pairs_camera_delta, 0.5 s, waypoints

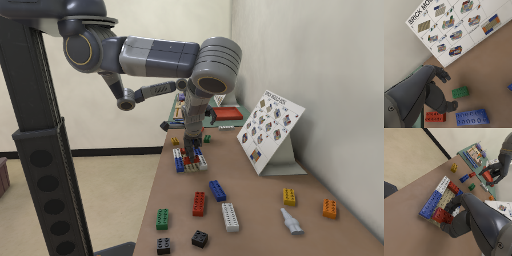R -3 121 913, 12 96 26, -14 -25 96, 25, tips 16 26 124, 24 66 125, 7 66 125, -10 42 56, -22 41 51. L 70 -29 1193, 3 95 32, -100 4 -3, 58, tips 15 -10 124, 23 -83 125, 6 -83 125, -10 -40 66, -21 -39 59. Base. Camera 465, -3 -95 -32

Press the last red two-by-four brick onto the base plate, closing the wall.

R: position x=+0 y=+4 z=+2 rotation rx=+0.2 ry=-0.6 rz=+0.0 grip=-15 thumb thumb_x=+4 thumb_y=+34 thumb_z=-13 index index_x=-3 index_y=-17 index_z=-6 middle middle_x=-2 middle_y=-17 middle_z=-7 ring ring_x=+0 ring_y=+0 ring_z=+0 little little_x=+0 little_y=+0 little_z=+0 | L: position x=+0 y=+0 z=+0 grip=-1 thumb thumb_x=+0 thumb_y=+0 thumb_z=+0 index index_x=+0 index_y=+0 index_z=+0 middle middle_x=+0 middle_y=+0 middle_z=+0 ring ring_x=+0 ring_y=+0 ring_z=+0 little little_x=+0 little_y=+0 little_z=-1 | base forward=+0 left=+0 turn_left=+0.0
